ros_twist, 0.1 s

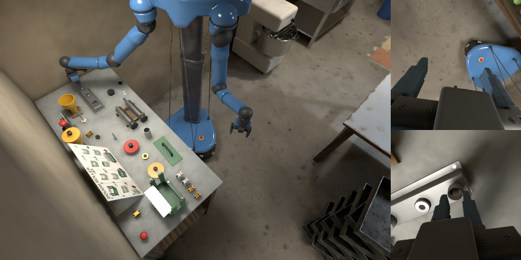R 245 -763 94, -1 0 -100, -74 -67 0, 25. L 351 441 109, 0 0 -100, 0 -100 0, 94. Base. Camera 1135 342 1380, -50 -12 -86, -26 97 1

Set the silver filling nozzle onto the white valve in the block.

right_twist: {linear: {x: 0.079, y: 0.111, z: 0.078}, angular: {x: 0.00, y: 0.00, z: 0.04}}
right_gripper: {position: 0.025}
left_twist: {linear: {x: 0.000, y: 0.000, z: 0.000}, angular: {x: 0.00, y: 0.00, z: 0.00}}
left_gripper: {position: 0.094}
cmd_vel: {linear: {x: 0.000, y: 0.000}, angular: {z: 0.00}}
